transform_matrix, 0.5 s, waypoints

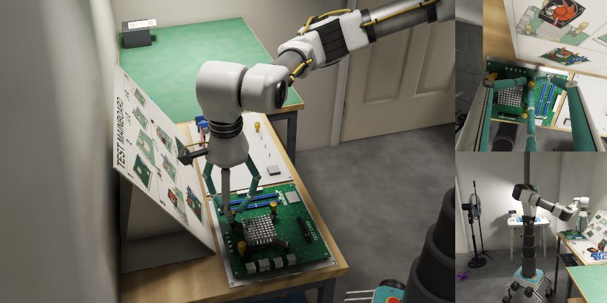R 472 227 57, 0 0 -100, 27 -96 0, 24, tips 0 -18 199, 16 9 199, -16 9 199. Camera 211 796 681, 33 -73 -60, -92 -38 -6
matrix: 0.964 0.265 -0.002 0.472 0.265 -0.964 0.001 0.227 -0.002 -0.002 -1.000 0.057; gripper: 0.024; thumb: 0.000 -0.018 0.199; index: 0.016 0.009 0.199; middle: -0.016 0.009 0.199

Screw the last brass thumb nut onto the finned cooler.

matrix: 0.864 0.503 -0.001 0.486 0.503 -0.864 0.003 0.158 0.000 -0.003 -1.000 0.084; gripper: 0.025; thumb: 0.000 -0.019 0.199; index: 0.017 0.009 0.199
